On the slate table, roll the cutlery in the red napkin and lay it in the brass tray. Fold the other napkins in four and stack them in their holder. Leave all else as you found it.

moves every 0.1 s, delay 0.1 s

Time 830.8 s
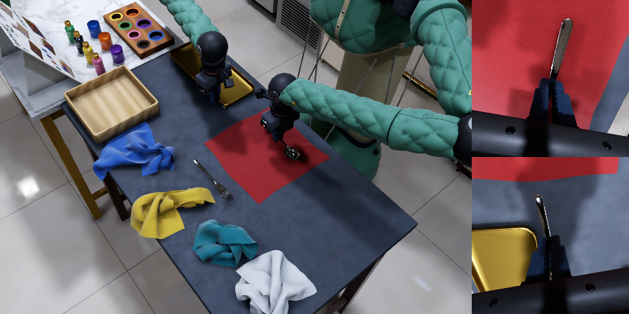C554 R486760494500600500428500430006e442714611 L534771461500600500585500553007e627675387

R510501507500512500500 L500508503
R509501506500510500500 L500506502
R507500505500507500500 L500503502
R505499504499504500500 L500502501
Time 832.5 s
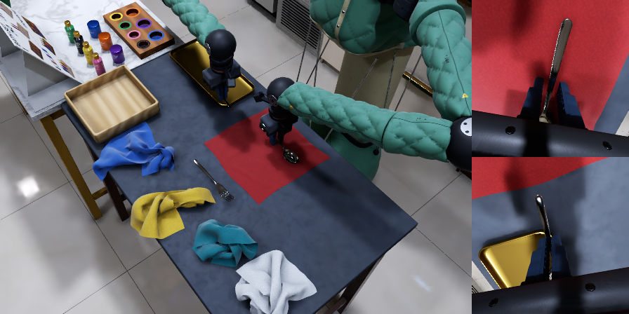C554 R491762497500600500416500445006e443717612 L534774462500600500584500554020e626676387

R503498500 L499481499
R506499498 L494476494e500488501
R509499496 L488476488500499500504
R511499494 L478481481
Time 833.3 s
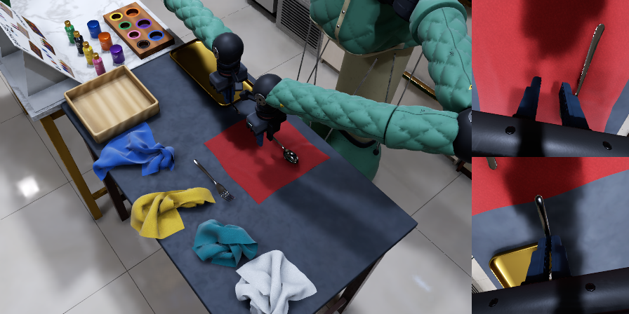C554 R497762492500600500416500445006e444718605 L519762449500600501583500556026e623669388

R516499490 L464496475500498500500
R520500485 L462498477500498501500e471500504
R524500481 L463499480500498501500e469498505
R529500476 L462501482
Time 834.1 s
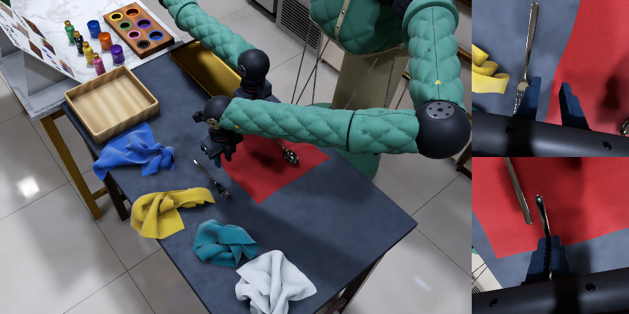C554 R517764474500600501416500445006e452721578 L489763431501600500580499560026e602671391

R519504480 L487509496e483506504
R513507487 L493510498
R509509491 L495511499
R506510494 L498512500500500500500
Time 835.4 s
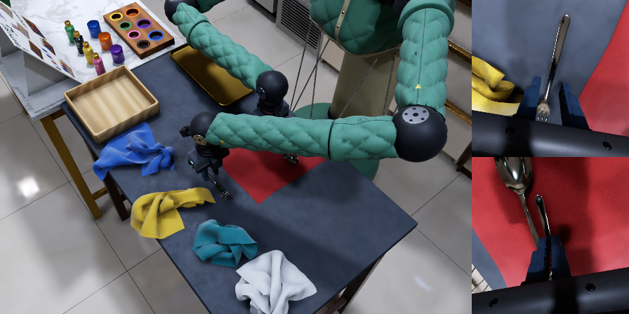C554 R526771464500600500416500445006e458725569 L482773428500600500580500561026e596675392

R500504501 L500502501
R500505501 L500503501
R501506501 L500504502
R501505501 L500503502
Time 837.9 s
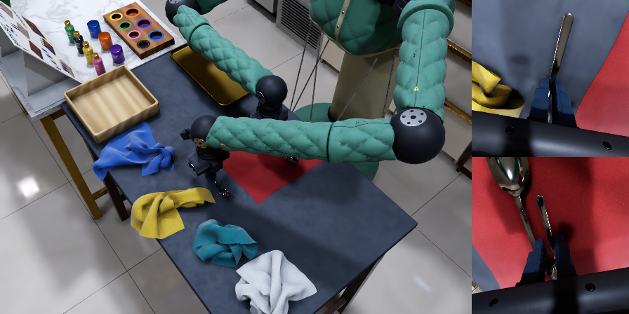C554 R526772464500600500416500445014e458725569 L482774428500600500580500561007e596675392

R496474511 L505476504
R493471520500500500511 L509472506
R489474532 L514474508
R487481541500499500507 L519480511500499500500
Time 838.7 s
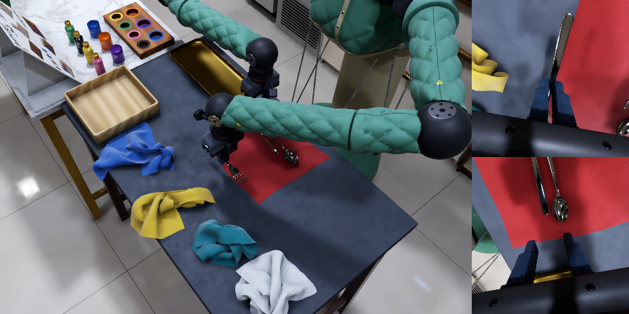C554 R518758488500600500417500444037e447718592 L496761435499600500579501561007e610668390

R495498531 L542500527
R496497528501499500503 L541499528500499499500
R496498526 L542500529e518503497
R496498525500499500503 L541500529e516502498
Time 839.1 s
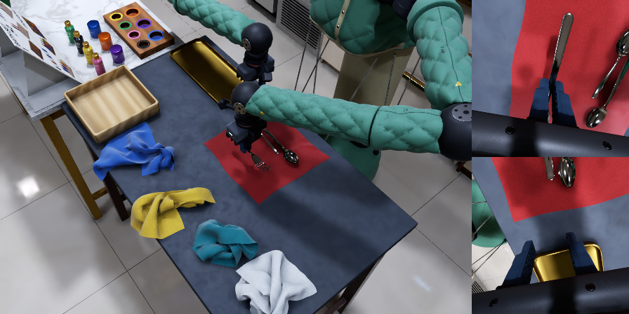C554 R516757500500600500418500443044e444718603 L513761446500600500578500562007e620669388

R498499521 L534501525e513503498
R499499518500499500500 L527504520e508507499
R499499514501499500500 L521508516e504506499
R499499511501498500503 L517511513
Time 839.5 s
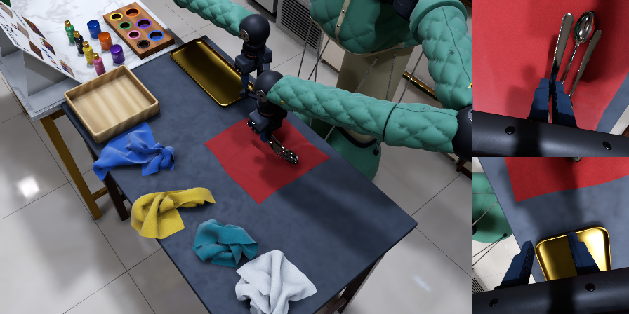C554 R515757508500600500418500442047e443718611 L527763456500600500578500562007e626671387

R499499509500498500500 L514511511
R500500508 L512511510
R500500506500499500500 L508507508
R501499504 L505503505
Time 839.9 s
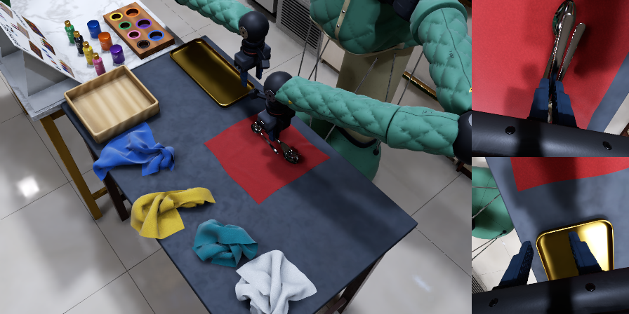C554 R515757511500600500419500441050e443718613 L532768460500600500578500562007e627673387

L502501502
hold
R500499501
hold
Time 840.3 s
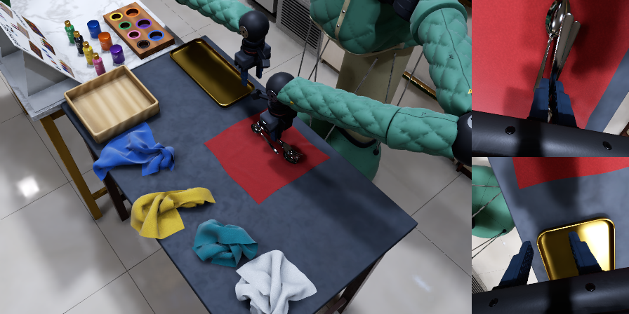C554 R515757512500600500420500440050e443718613 L533769460500600500578500562007e627674387

hold
L500499501
L500501501
L500503501500499500500
L500505501
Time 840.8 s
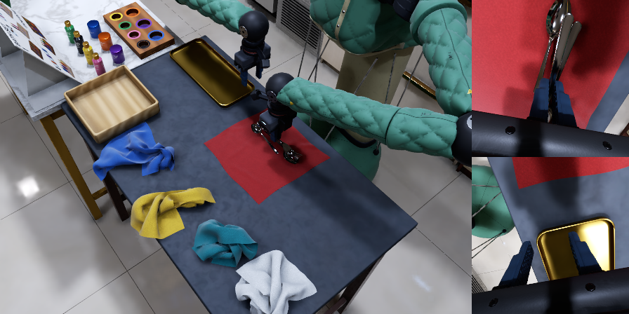C554 R515757512500600500420500440050e443718613 L532770460500600500578500562007e627674387

L500506501500498500500
L500506501
L500504501
L500502501500499500500
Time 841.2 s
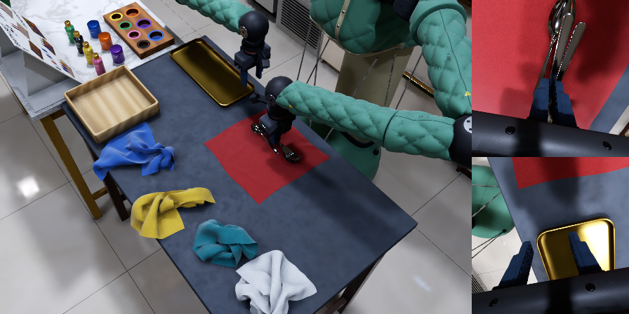C554 R515757512500600500420500440050e443718613 L532773460500600500577500564007e626675387

hold
hold
hold
hold
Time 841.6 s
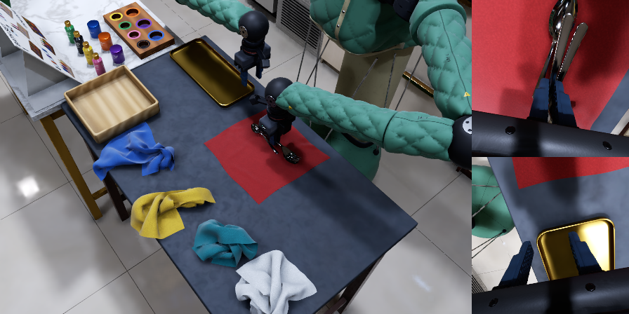C554 R515757512500600500420500440050e443718613 L532773460500600501576500565007e626676387

hold
L500499501499500500510
L500499501499500500509
hold
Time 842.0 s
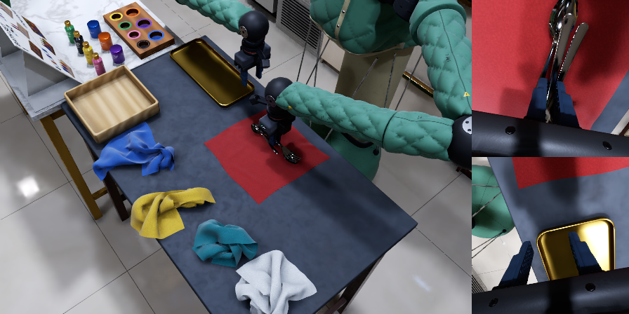C554 R515757512500600500420500440050e443718613 L532773460500600500576500565016e625676387

hold
hold
hold
hold
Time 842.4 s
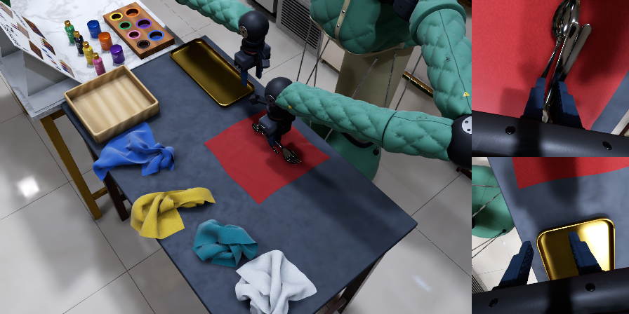C554 R515757512500600500420500440050e443718613 L532773460500600500576500565016e625676387

hold
hold
L501496501
L501492501
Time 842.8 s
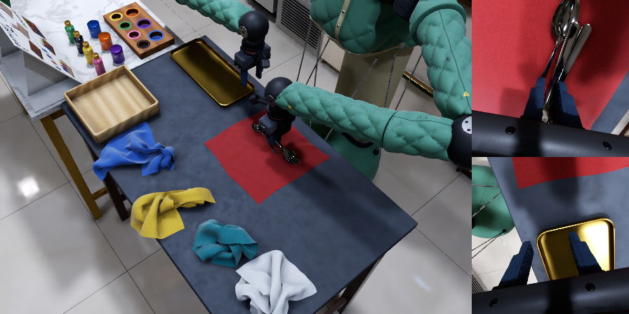C554 R515757512500600500420500440050e443718613 L532773460500600500576500565016e626676387

L501486501
L501480501500500500503e502491500
L504475498e508489500
L509473494500499500518e517492500
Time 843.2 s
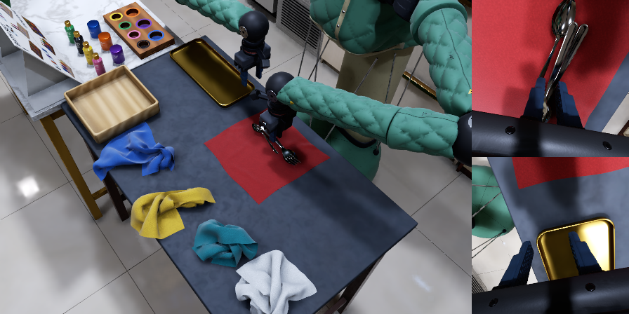C554 R515757512500600500420500440050e443718613 L533766459500600500576500565018e629672387

L521477488500496500500e532496500
L532482483500493500513
L540487480500491500500
L541491480500490500503
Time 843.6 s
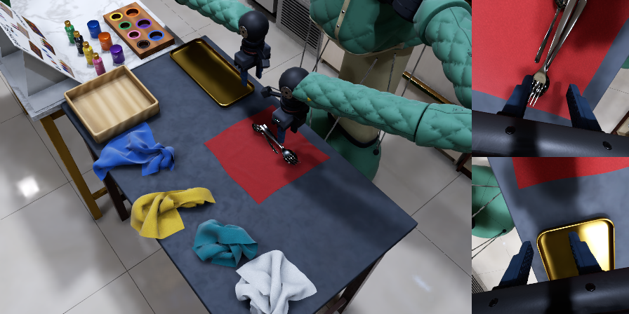C554 R515757512500600500420500440050e443718613 L545758452499600500570500571047e649672388

L538495480500490500500
L536497480500490499500
L532498482500491499500
L528498484499491499500
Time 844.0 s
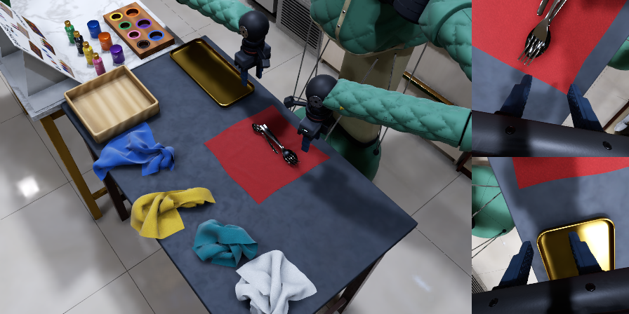C554 R515757512500600500420500440050e443718614 L560757443500600501560500580050e672678392

L525499485499491500500
L521499487500492500500
L516499491500494500500
L510498495500496500500
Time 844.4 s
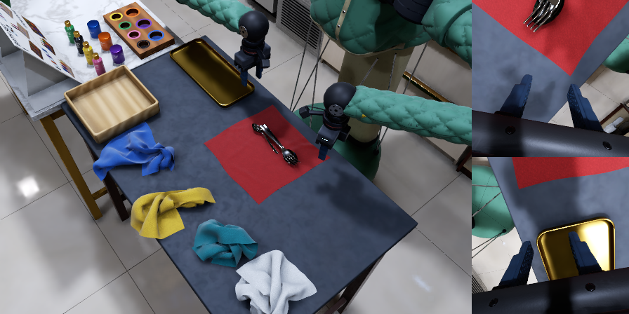C554 R515757512500600500420500440050e443718614 L569757438500600500550500587050e686682396

hold
hold
hold
R501499501500498500500 L501499501499498500500
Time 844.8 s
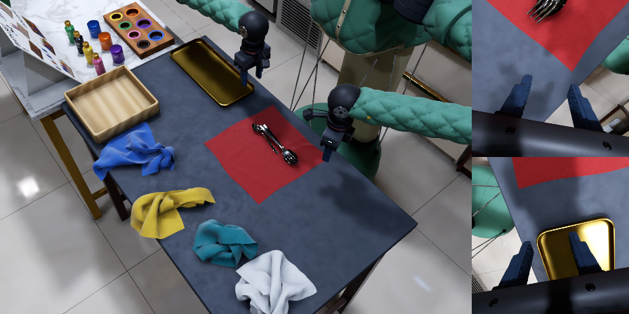C554 R515757512500600500420500440050e443718614 L570757437500600500549500587050e688682397

R502499500500495500500 L501498502499496500500
R504499499500491500500 L500498503500493500500
R504498498500488500497 L500499504500491500497
R505499497500485500500 L500499504500488500500
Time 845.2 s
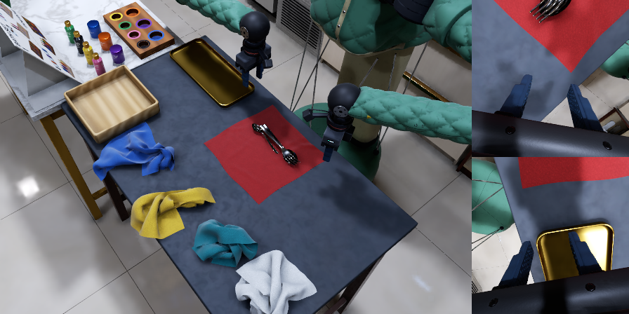C554 R516757511500600500427500431050e443717612 L570757438500600500540500592050e687682397

R506499496500483500500 L500499505500486500500
R506499496500481500500 L499499505500485500500
R506499496499481500500 L499499505500485500500
R506500496499481500500e500500495 L500499506500485500500e492495497
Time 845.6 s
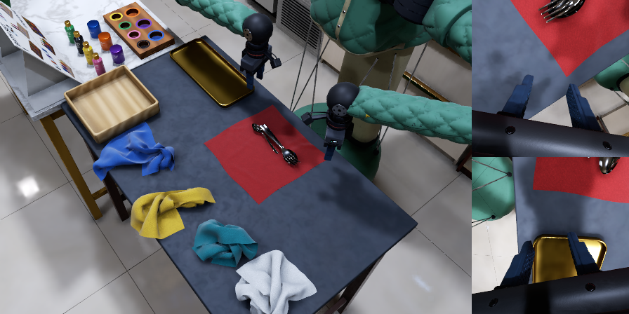C554 R518758509500600500448500415047e443716609 L569757439500600500520500598047e686682396

R506500496500481500497e501500491 L500500506500485500497
R506500496500482500500 L499500505500485500500
R507501496500482500500 L500501505500485500500
R507500496500481500500 L500501506500485500500
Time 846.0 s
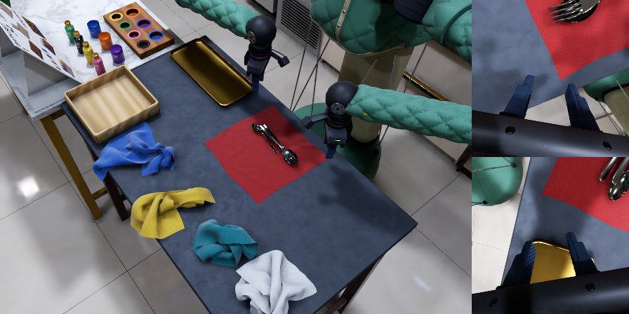C554 R520758507500600500472500404044e443715605 L569758441500600500498500600044e685681396

R507501496500481500500 L500501506500485500497
R507501496500482500500 L499501506500485500500
R507501496500481500496 L499502506500485500500
R507502495500481500500 L499503506500485500500
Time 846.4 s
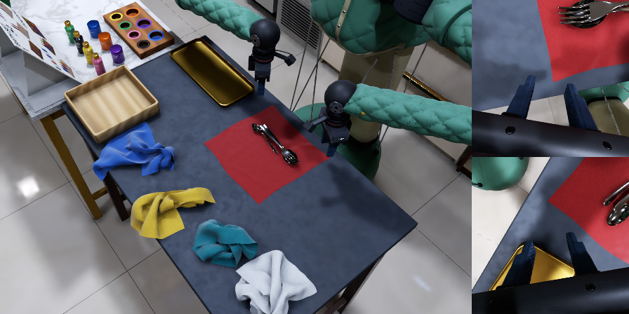C554 R523759505500600500500500400040e444714601 L569759443500600500476500597041e683681395

R508503495500481500500 L500503506500485500500
R508503495500482500500 L500503506500485500500
R508504495500482500500 L499504506500485500497e491497497
R508505494500481499500 L499506507500485500500e488497497
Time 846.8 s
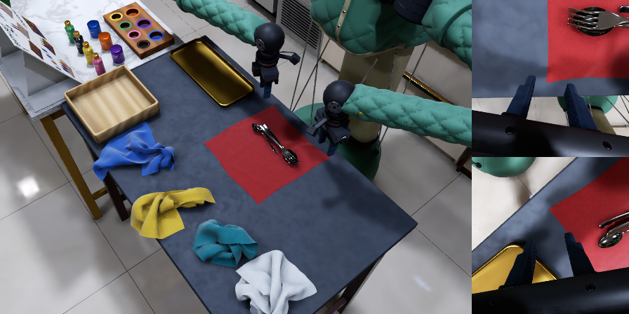C554 R527761501500600501530501405040e445713597 L568762445500600500453500588041e681681394

R509507493499481499497 L499508508499485500500e489498495
R512510492499481500500 L499512510500485500500e486501496
R514513490500483500500 L499515511500486500500e484501495
R513517491500489500500 L499517510500491500500e483501495
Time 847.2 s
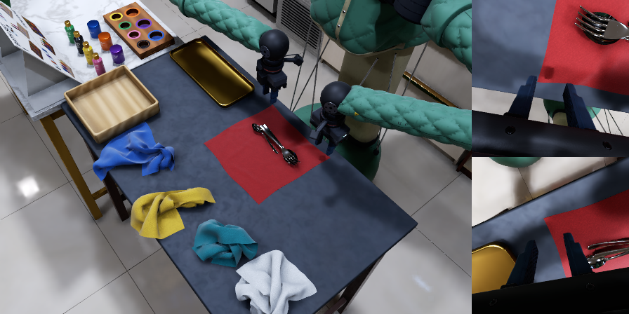C554 R531766498500600500551500414037e446714590 L568767448500600500438500578038e676681393

R510518492500494500500 L499518509500496500500
R508517496 L500515507
R505516498 L500512506
R503512500 L500509503
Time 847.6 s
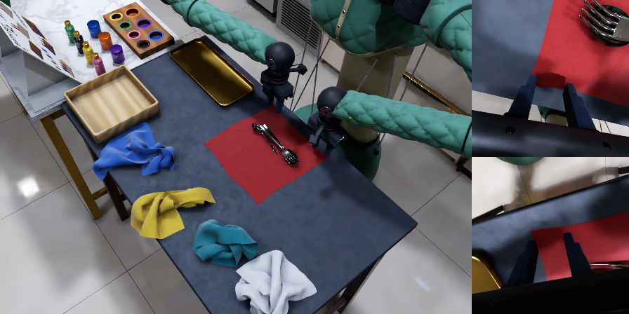C554 R534774495500600501556500417037e449718587 L567774451500600500435500576038e671682391

R501509500 L500508502
R501506501 L501505502
R501503501 L500503501
R501502501 L500501501500500501497
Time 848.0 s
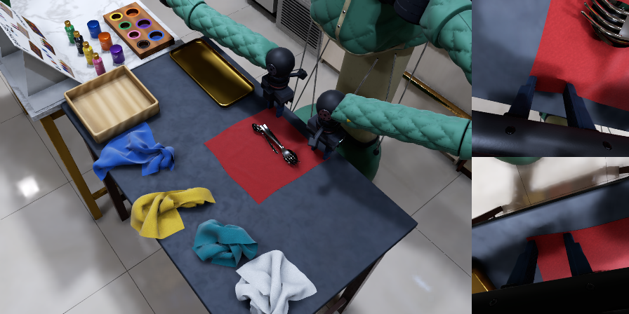C554 R534777495500600500556500417036e449720587 L567777451500600500435500576038e670682391

hold
hold
L500502501
hold
hold
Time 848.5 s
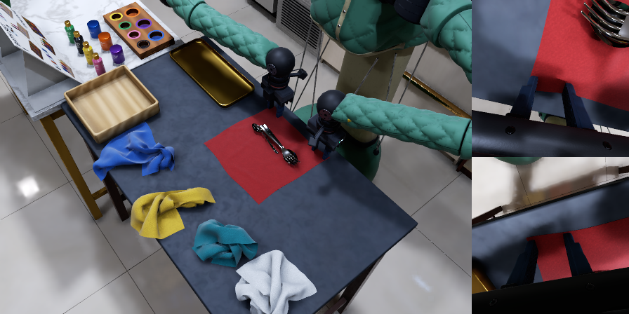C554 R534777495500600500556500417036e449720587 L567777451500600500435500576035e671683391

R501501501500500500490 L500501501500500500493
L500500502500500500490
R501501500 L499500502
R502501500500500500490 L499500503500500500492
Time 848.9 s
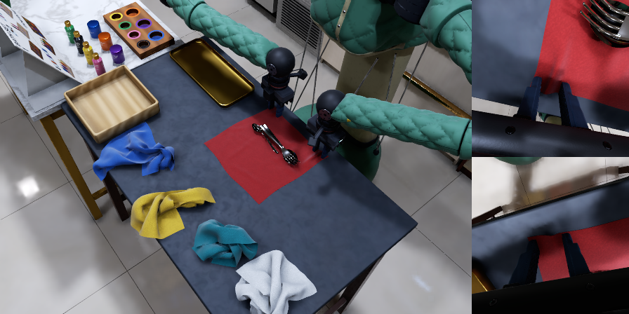C554 R535777494500600500556500417027e449720586 L567777451500600500435500576025e670683391

R502501500500500500490 L499500503
R502501500 L499500503500500500497
R502501500500500500497 L499500503
R502501499500500500492 L499500503500500500494
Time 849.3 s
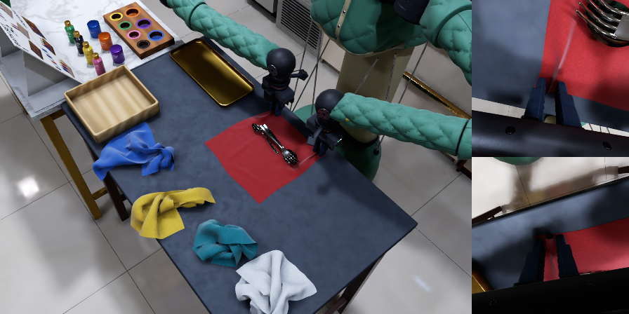C554 R535777494500600500556500417014e449720586 L566777452500600500435500576015e669682391

R502501499 L499500503
R502501500500500500495 L499500503500500500495
R502501500 L499500504
R502501500 L499500503
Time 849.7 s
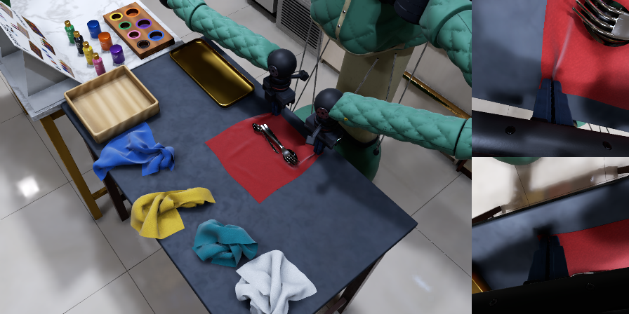C554 R536776493500600500556500417002e450720585 L566777453500600500435500576002e667682390

R503501499 L499500503
L499500503
R502501500 L499500503
R501501500 L499500503
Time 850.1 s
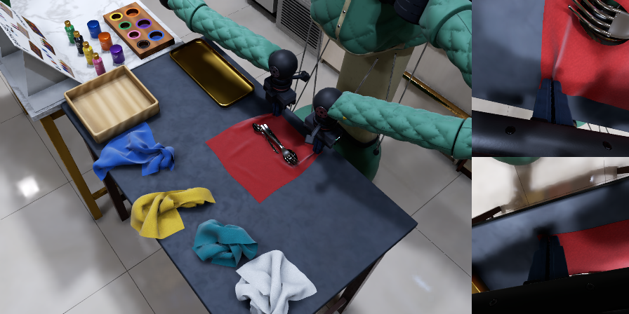C554 R536776492500600500556500417002e450720583 L565777453500600500435500576002e666682390

hold
hold
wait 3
R500499501500500499500 L500499501500500499500
R500497501501500498500 L500497501501501498500
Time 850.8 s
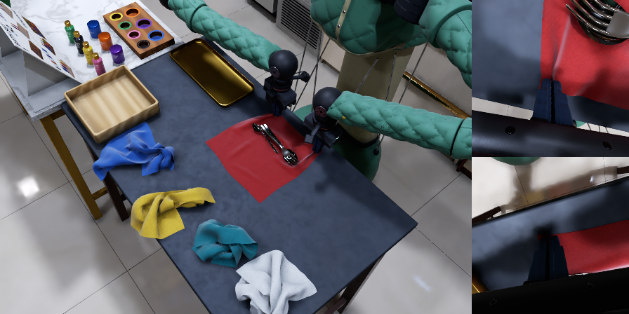C554 R536776492500600500556500417002e450720583 L565776454501600500435500576002e666682390

R498493501502499497500 L499493500503502497500
R497489500504498495500 L498489499504502495500
R496486499505498493500 L498486498505502493500
R495485499506498491500 L497485497506501491500
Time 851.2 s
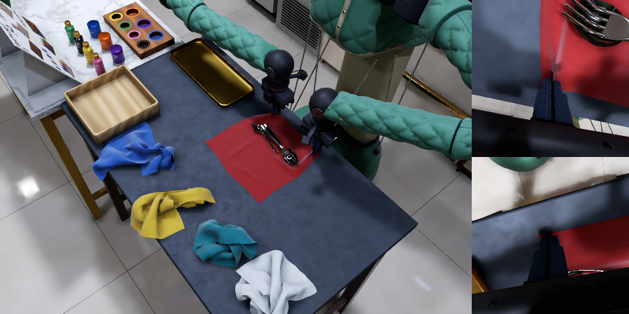C554 R535773491508600506558500418002e450719584 L564773453508600506437501578002e664681389

R494486498507499490500 L496485496507500491500e484491498
R494486497507500490500 L495486496508500490500
R493488496508500490500 L494487495508501490500
R492488496508500489500 L493488494508500489500
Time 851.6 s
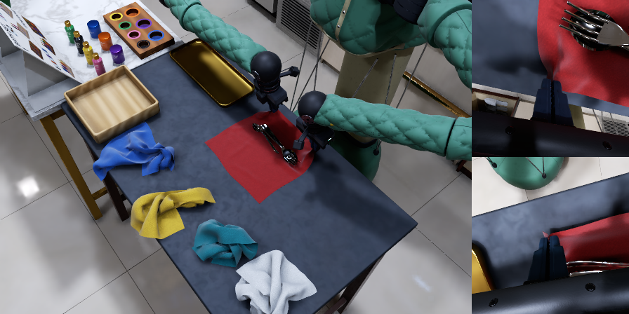C554 R532768490522596516558501419002e450720585 L562768450522596516437501578002e658677389

R492491496508500489500 L492490494508500489500
R491493495508500490500 L490492494508500489500
R490494494507500490500 L490494494507500490500
R490495493507500490500 L490495493507500491500
